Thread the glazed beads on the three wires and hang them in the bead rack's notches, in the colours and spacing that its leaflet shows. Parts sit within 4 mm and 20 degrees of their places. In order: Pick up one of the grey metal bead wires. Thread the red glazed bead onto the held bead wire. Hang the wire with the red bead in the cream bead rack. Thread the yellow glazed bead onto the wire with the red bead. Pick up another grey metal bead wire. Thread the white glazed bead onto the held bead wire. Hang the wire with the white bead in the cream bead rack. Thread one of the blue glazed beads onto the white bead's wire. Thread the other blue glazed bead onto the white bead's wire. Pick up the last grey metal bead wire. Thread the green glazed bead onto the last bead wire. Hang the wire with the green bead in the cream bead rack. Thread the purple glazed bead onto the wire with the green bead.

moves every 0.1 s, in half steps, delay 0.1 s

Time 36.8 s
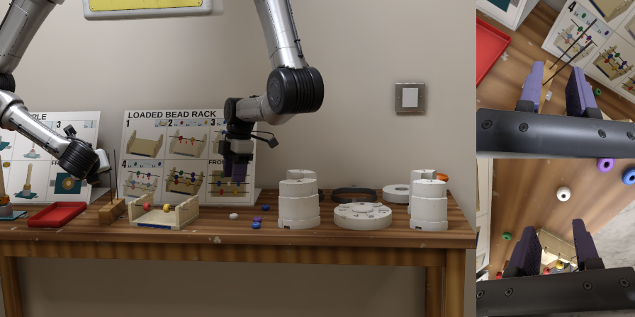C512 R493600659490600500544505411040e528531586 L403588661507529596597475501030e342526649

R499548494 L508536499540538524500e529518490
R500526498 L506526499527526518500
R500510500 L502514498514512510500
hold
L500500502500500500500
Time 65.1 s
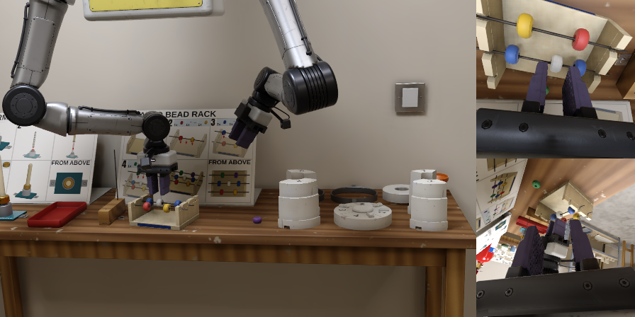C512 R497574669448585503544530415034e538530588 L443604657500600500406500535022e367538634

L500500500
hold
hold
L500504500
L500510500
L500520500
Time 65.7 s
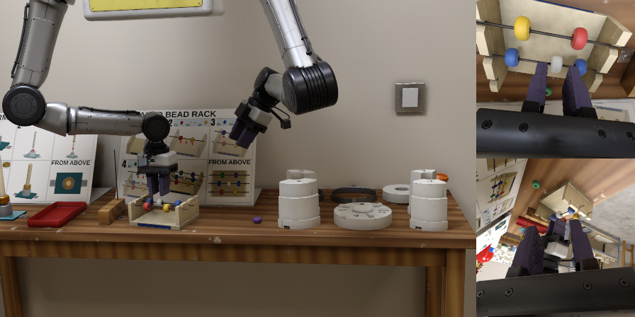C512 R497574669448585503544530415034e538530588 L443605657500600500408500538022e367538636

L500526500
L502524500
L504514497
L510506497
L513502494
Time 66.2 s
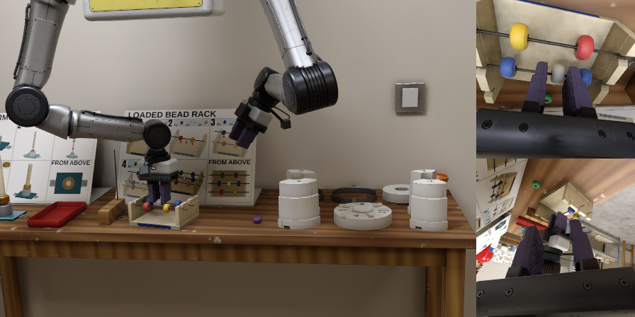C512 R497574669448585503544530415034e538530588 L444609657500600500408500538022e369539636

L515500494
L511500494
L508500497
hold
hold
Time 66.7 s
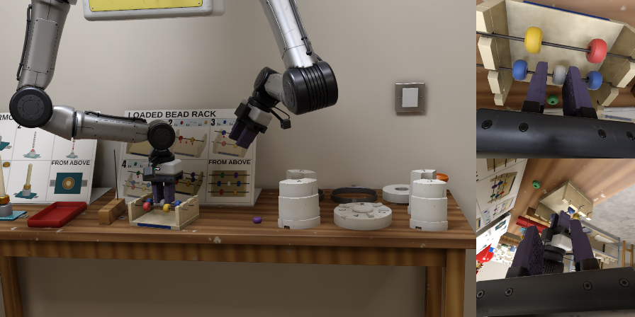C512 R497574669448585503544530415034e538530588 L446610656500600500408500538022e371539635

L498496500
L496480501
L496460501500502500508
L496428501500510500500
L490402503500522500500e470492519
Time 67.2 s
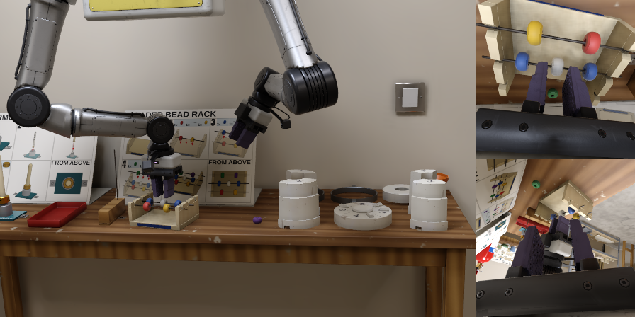C512 R497574669448585503544530415034e538530588 L446604656500600500408500539022e370539635

L475390510500548500500
L456394517500574502500
L436416520500596502500
R500500500500500500506 L424440521501608504500
L417468527505612509500
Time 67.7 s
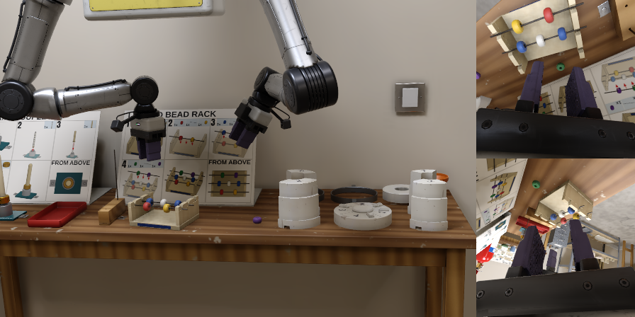C512 R497574669448585503544530415034e538529588 L434578660500600501454499589030e353533652

R496500501500500498500 L417486529514610514500
R484502502502494490500 L416496531527604518500
R465506507503484479500 L416498533537596521500
R435526514507470463500 L417498537552588523500e439442537
R410548522508462448500 L423496538562580523500
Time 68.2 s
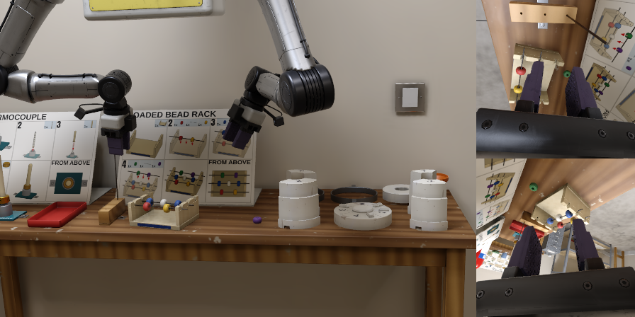C512 R492575670456590501553527419040e536531590 L415576667495596526535478591030e338522667

R391580526508460444500 L428494535568574522500
R385604527507462450500 L442496529570570522500
R389616527507472463500 L461508524574568521500
R395610526504482475500 L478524517574568519500e498496502
R414590519502492488500 L495542509574568519500e517518508
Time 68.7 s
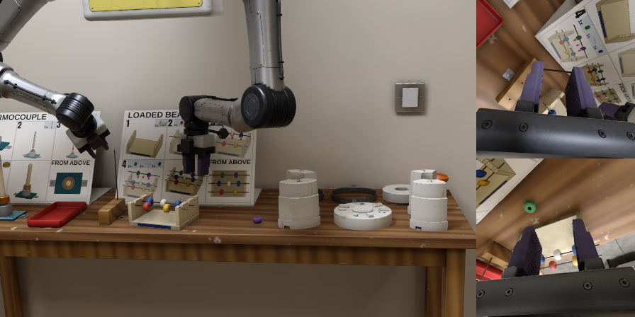C512 R464599678497600499581502441040e516542611 L400576675513563577583451526030e327510669

R436566516 L507556505574568521500e534534509
R467538507500500502500 L514566500572568522500e546544507
R486518502 L514570496570568520500e554546510
R496506501 L510566497563562519500e556546510
L508556497555552516500
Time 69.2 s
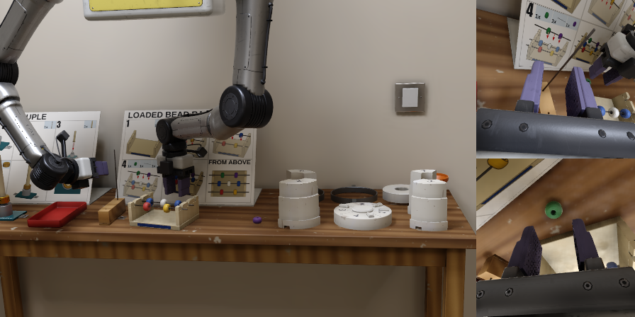C512 R452611680500600500583500444040e503543620 L401592676558515580581476446030e336519671

L506542497540538512500
L504528497526526508500
R500500500 L502514498513514504500
hold
hold
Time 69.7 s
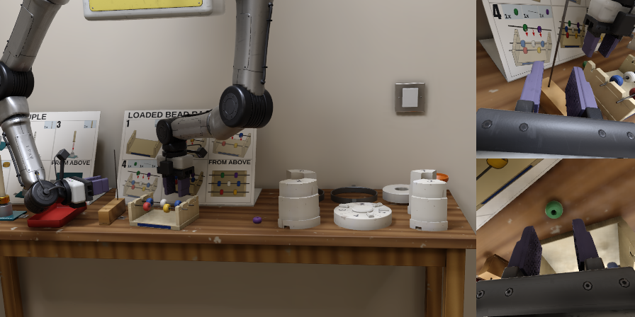C512 R452611680500600500582500443040e503543620 L403600675576499564564500424030e345526672

hold
R500512500 L507500509500498502484
R500526502 L519500517
R502542502 L533500529500500500500
R500548502 L540500535
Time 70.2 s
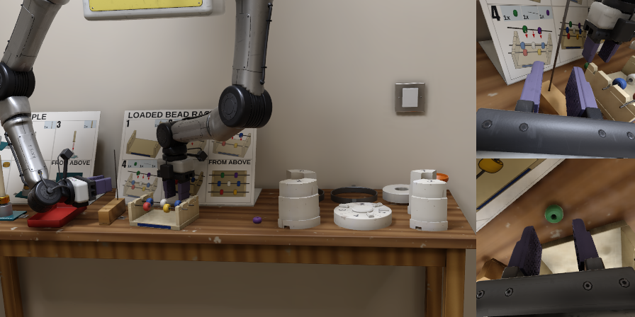C512 R452616681500600500582500443040e502543622 L406600678576500565565500424030e347526673

R500540500 L535500531
R500526500 L523500519
R500512498 L509500509
R500504500500500500478 L503500504500500500486
hold
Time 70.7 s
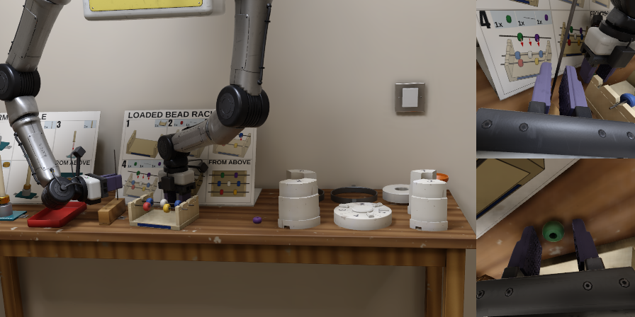C512 R452622681500600500582500443040e501543624 L412600682576500565565500424009e348527676

L500500500
hold
hold
hold
R500498498 L500498500
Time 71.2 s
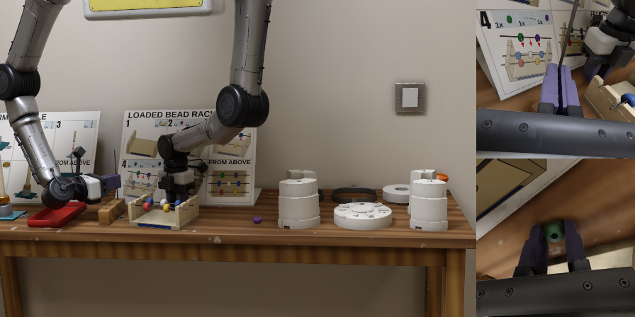C512 R452622681500600500582500443023e501543624 L411600683576500565565500424002e348527676

R500486498 L500488500
R502466500e513500492 L500472500
R506434501e521500481 L502452500
R516406502e526500472 L504440499
R533386501e534500469 L510442502494496499500
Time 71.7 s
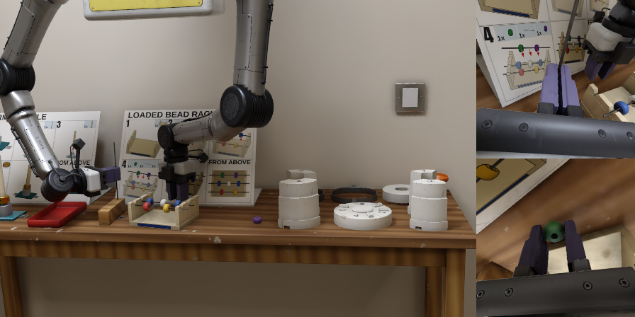C512 R453613681500600500582500443023e503543622 L412593683576500565565500424001e345523677

R549376503e540498472 L519454505487488494500
R559378503499502508500e545496473 L528470512474474490500
R561388501495506521500e546494471 L532482513460460488500e503506491
R559410499492514540500e547492465 L537486515447450486500
R553430502490518558500 L539486514441444483500
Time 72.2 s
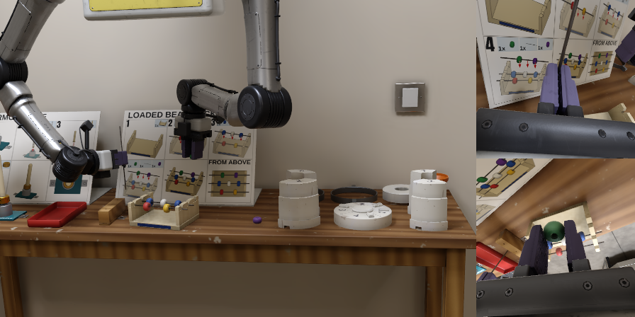C512 R466583681489599499580508441023e514542614 L418584685561513579579480442002e340519678

R547458501489522572500 L536488513438442481500
R541476502488524581500 L536490509438442481500
R529486504486526585500 L536490509439440483500e528526488
R517486506486526585500 L537490507439442483500
R505486505488528585500e480494475 L537488507437442481500
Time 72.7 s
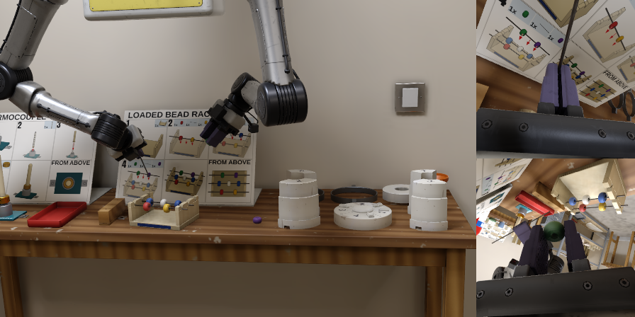C512 R476574681424565499542548423023e523538601 L428580688518556580586451515002e346526673

R497486505488528583500e465496483 L537488503437442481500
R494486503487524577500e458500492 L539488502437440483500
R497486505490520568500 L542488500437440483500
R499490504492516552500 L544486499437442483500
R498494502495512535500 L542484498439442483500
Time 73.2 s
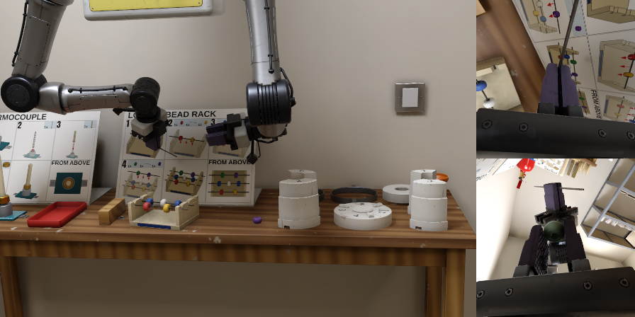C512 R476570682401508514492552415023e514538599 L439577688497591540553467578002e358534670

R498496502497506519500 L540486498445448484500
L536488499451454485500
R500498500 L528490498464466489500
L518492499475478494500
L510496499487488496500
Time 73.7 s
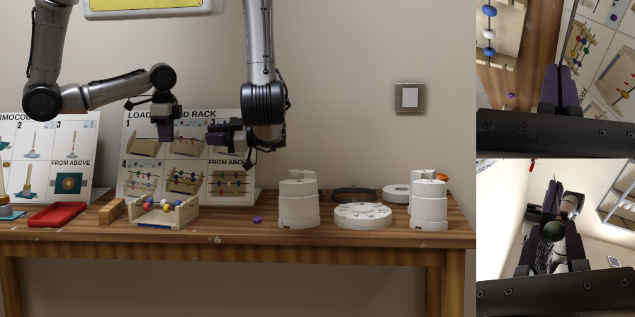C512 R476570682401500516486550415023e513539599 L447574688499600504520497598002e368538667

hold
hold
hold
R494500501
R490500501
R481498505500500502500
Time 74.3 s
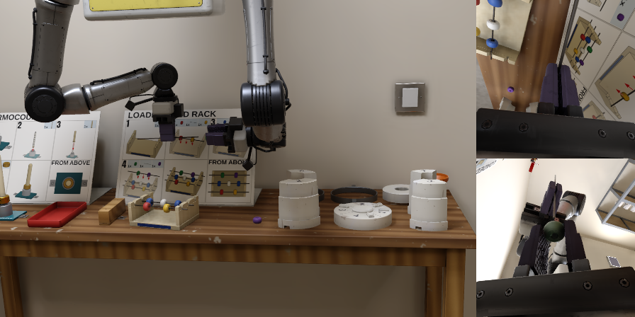C512 R475570682401500516486550414023e512539599 L447574688500600500516500599002e369538666

R477498506
R470500504
R468500503
R460500506
R453500507
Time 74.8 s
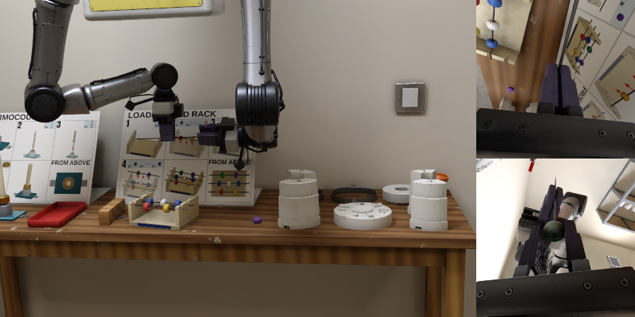C512 R468569684401500516486550415023e508539601 L447574688500600500516500599002e369538666

R447500508
R445500508
R455500507
R466500505
R484502502
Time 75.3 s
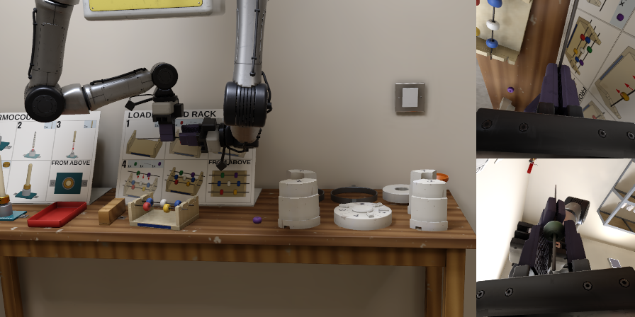C512 R455569686401500516486550415023e502539602 L447574688500600500516500599002e369538666

R494500501500500500511
R500500500
hold
hold
hold
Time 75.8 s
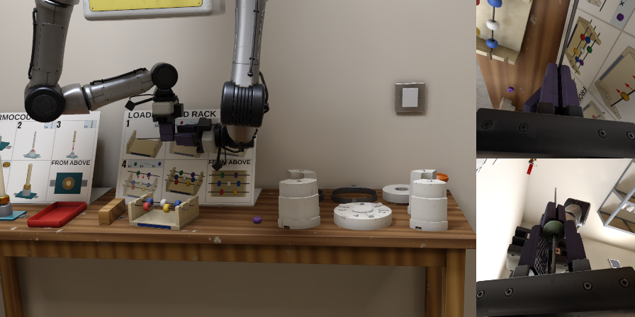C512 R454570686401500516486550415027e501539603 L447574688500600500516500599002e369538666

hold
R504500499
R520500497
R544500493e517500491
R571500489e533498489
